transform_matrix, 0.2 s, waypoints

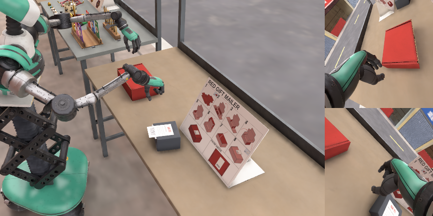R 671 -147 155, 11 3 -99, 86 51 10, 33, tips 15 14 124, 15 80 125, 6 44 74, -10 40 66, -21 39 60. L 568 337 154, 3 1 -100, -75 66 -1, 21, tips 15 -29 124, 21 -64 125, 4 -64 125, -12 -65 122, -28 -68 109. Base. Camera 566 -1489 1111, 8 79 -61, 99 -10 0
right matrix: -0.507 0.855 0.105 0.671 0.861 0.507 0.028 -0.147 -0.030 0.105 -0.994 0.155; gripper: 0.033; thumb: 0.015 0.014 0.124; index: 0.015 0.080 0.125; middle: 0.006 0.044 0.074; ring: -0.010 0.040 0.066; little: -0.021 0.039 0.060
left matrix: -0.655 -0.755 0.026 0.568 -0.755 0.656 0.012 0.337 -0.026 -0.012 -1.000 0.154; gripper: 0.021; thumb: 0.015 -0.029 0.124; index: 0.021 -0.064 0.125; middle: 0.004 -0.064 0.125; ring: -0.012 -0.065 0.122; little: -0.028 -0.068 0.109
base: 0.000 0.000 0.000

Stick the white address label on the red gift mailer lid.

right matrix: -0.507 0.856 0.103 0.673 0.861 0.508 0.026 -0.147 -0.030 0.102 -0.994 0.154; index: 0.015 0.081 0.125; middle: 0.006 0.043 0.074; ring: -0.010 0.040 0.067; little: -0.021 0.039 0.059
left matrix: -0.655 -0.755 0.025 0.570 -0.755 0.656 0.011 0.337 -0.024 -0.012 -1.000 0.153; middle: 0.004 -0.065 0.125
base: -0.005 0.002 -0.020
